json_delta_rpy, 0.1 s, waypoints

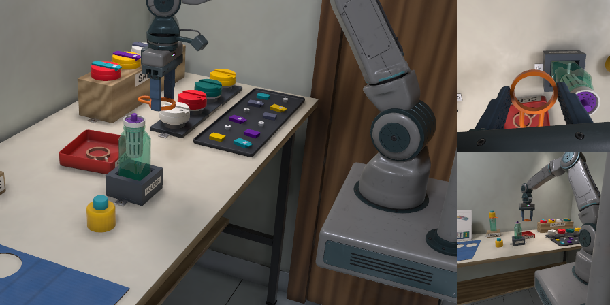R 566 129 204, -1 1 -100, -3 100 1, 56. Base. Camera -27 1347 746, 30 -85 -44, -93 -36 6

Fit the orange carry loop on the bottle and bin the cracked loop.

{"arm": {"position": {"x": 17.2, "y": 38.8, "z": 20.0}, "rotation": {"roll": 0.0, "pitch": -0.1, "yaw": 2.8}, "grip": 0.48}, "base": {"forward": 0.1, "left": 0.0, "turn_left": 0.0}}
